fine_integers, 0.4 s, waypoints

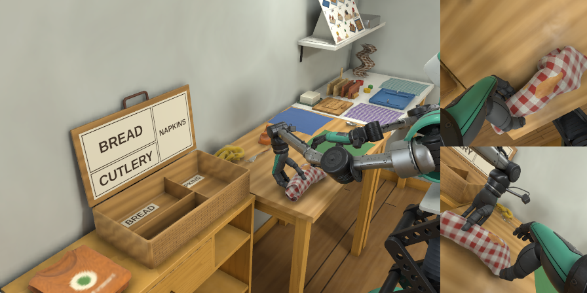R 465 -46 913, 36 4 -93, 93 5 36, 85, tips 15 -3 124, 21 97 125, 4 97 125, -13 98 122, -28 97 106. L 510 80 840, -79 -1 -62, -62 0 79, 44, tips 15 -8 124, 21 -69 126, 4 -66 126, -13 -62 122, -28 -61 109. Base. Camera -87 1342 1712, 54 -70 -46, -80 -61 0
46516,-4590,91257,19765,20928,4080,8508,1538,-304,12396,2096,9691,12504,421,9718,12485,-1285,9774,12185,-2751,9651,10633,51044,7975,83969,16825,-16727,-8137,4417,1543,-840,12433,2054,-6868,12587,375,-6645,12603,-1266,-6155,12165,-2800,-6103,10903,0,0,0

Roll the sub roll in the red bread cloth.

46516,-4599,91259,19765,20927,4080,8556,1535,-293,12398,2099,9695,12502,415,9720,12460,-1288,9764,12188,-2776,9792,10564,51207,7950,83893,16820,-16729,-8138,6617,1532,-248,12433,2056,-9018,12597,373,-8605,12617,-1267,-8481,12288,-2905,-9035,10939,2,-8,1
